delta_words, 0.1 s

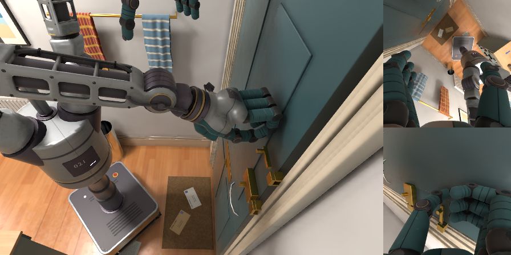R 218 508 403, 82 56 13, 55 -83 9, 0, tips 0 -3 233, 37 18 173, 0 18 173, -37 18 173. L -93 301 681, 0 100 0, -72 0 -70, 202, tips 0 120 232, 37 -117 234, 0 -117 234, -37 -117 234. Camera 2092, 1 77 63, 100 -2 0

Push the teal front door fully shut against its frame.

R right 24 down 2 near 3 tipright 1t500503499i500500500m500500500r500500500 L right 5 down 2 tipaway 0
